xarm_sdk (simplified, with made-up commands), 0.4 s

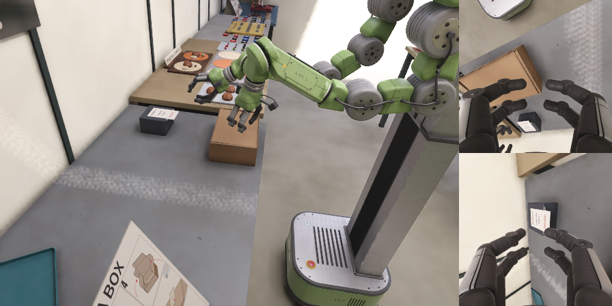R 744 -60 186, 82 -1 -57, -57 1 -82, 29, tips 19 -23 147, 18 22 147, -18 23 147, -18 -22 147. L 533 167 200, 14 -17 -97, 43 90 -9, 26, tips 18 21 131, 18 -21 130, -18 -21 131, -18 21 131. Base. Camera 490 1027 697, 7 -81 -58, -99 -14 7
right.set_servo_cartesian([743.7, -60.4, 185.6, -124.8, 0.0, -90.5])
right.set_gripper_position(198)
right.move_thumb(18.6, -22.9, 146.9)
right.move_index(18.4, 22.4, 146.7)
right.move_middle(-18.4, 22.6, 146.7)
right.move_ring(-18.4, -22.5, 146.6)
left.set_servo_cartesian([532.7, 166.8, 200.5, -174.5, 11.6, 155.5])
left.set_gripper_position(178)
left.move_thumb(18.3, 21.4, 130.6)
left.move_index(18.4, -21.0, 130.2)
left.move_middle(-18.4, -20.6, 130.9)
left.move_ring(-18.4, 20.9, 130.8)
base.move(0.0, 0.0, 0.0)

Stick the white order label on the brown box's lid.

right.set_servo_cartesian([744.3, -60.2, 140.8, -124.8, 0.0, -90.5])
right.move_thumb(18.6, -22.7, 147.1)
right.move_index(18.4, 22.7, 146.8)
right.move_middle(-18.4, 23.0, 146.8)
right.move_ring(-18.4, -22.8, 146.7)
left.set_servo_cartesian([532.9, 166.7, 156.0, -174.5, 11.6, 155.5])
left.move_thumb(18.3, 21.8, 129.9)
left.move_index(18.4, -21.3, 130.1)
left.move_middle(-18.4, -20.9, 131.0)
left.move_ring(-18.4, 21.4, 130.2)
base.move(0.1, 0.1, 0.0)
